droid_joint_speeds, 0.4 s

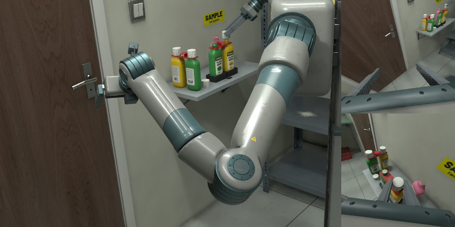R joints -33 53 74 107 -86 86 -30, 383 -684 213, 74 20 -64, 27 -96 0, 37. L joints 20 59 5 125 -86 75 -23, 542 310 240, 48 -66 -58, -84 -52 -11, 128. Torso joints 727. Base. Camera 54 1425 682, 27 -88 -38, -96 -26 -9

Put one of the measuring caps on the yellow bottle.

[0.00, -0.03, -0.03, 0.00, -0.02, -0.02, -0.03, 0.79, 0.00, 0.00, 0.00, 0.00, 0.00, 0.00, 0.00, 0.00, 0.000, 0.000, 0.000, 0.000]
